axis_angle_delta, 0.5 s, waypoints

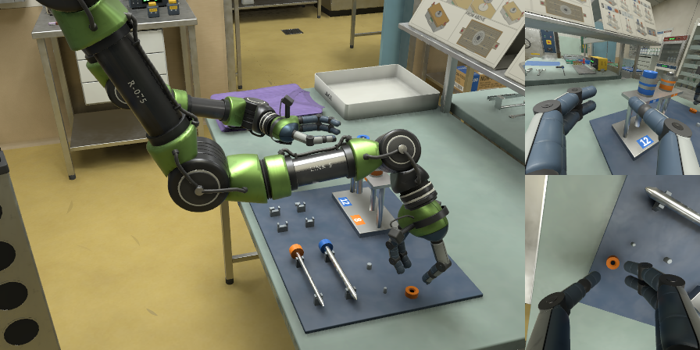R 551 -481 70, 0 0 -100, -23 97 0, 33, tips 0 -25 145, 12 24 147, -12 24 147. L 664 -64 157, 69 -72 0, -72 -69 0, 45, tips 0 31 145, 12 -30 146, -12 -30 146. Base. Camera -81 -1025 735, 43 75 -50, 86 -51 -2

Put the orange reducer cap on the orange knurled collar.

right position: 0.0 0.0 -3.6; gripper: 3.2; thumb: 0.0 0.0 0.0; index: 0.0 0.0 0.0; middle: 0.0 0.0 0.0
left position: 0.0 0.0 0.0; rotation: -0.76 0.64 0.04 0.1; gripper: 4.5; thumb: 0.0 0.0 0.0; index: 0.0 0.0 0.0; middle: 0.0 -0.1 0.0
base: 0.0 0.0 0.0
